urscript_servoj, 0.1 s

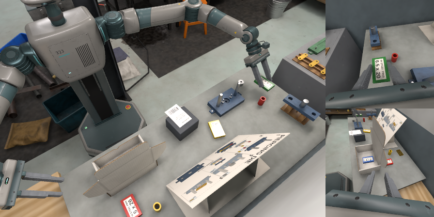R joints 68 44 -33 91 -87 93 -28, 691 -248 213, 25 62 -74, 93 -37 0, 36. L joints 83 80 -88 65 -80 43 -14, 667 796 73, 68 7 -73, 10 -99 0, 56. Torso joints 645. Base. Camera 1036 -3 905, -51 25 -82, 51 86 -5
servoj([1.1801, 0.7647, -0.5783, 1.5834, -1.5111, 1.6230, -0.4813]) # right
rq_move(184) # right
servoj([1.4567, 1.4049, -1.5291, 1.1395, -1.3978, 0.7582, -0.2407]) # left
rq_move(144) # left
set_torso([0.645])
set_base([0.000, 0.000, 0.0000])

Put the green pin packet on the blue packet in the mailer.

servoj([1.1802, 0.7639, -0.5790, 1.5823, -1.5120, 1.6228, -0.4815]) # right
servoj([1.5479, 1.4532, -1.4952, 1.3337, -1.5638, 0.8673, -0.0302]) # left
rq_move(162) # left
set_base([0.000, 0.000, -0.0004])
